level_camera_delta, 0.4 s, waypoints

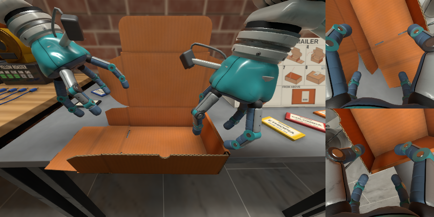R 102 148 161, -16 99 1, 93 15 33, 64, tips 0 -39 123, 38 0 123, 0 39 123, -39 0 123. L -141 117 224, 45 89 3, 28 -11 -95, 107, tips 0 60 123, 60 0 123, 0 -60 123, -61 0 123. Base. Head 0 33. Camera 1044, 0 54 84, 100 0 0

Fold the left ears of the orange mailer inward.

R447518549512455520499t500500500i500500500m500500500r500500500 L448519499510523485501t500500500i500500500m500500500r500500500 B500500500 E499500
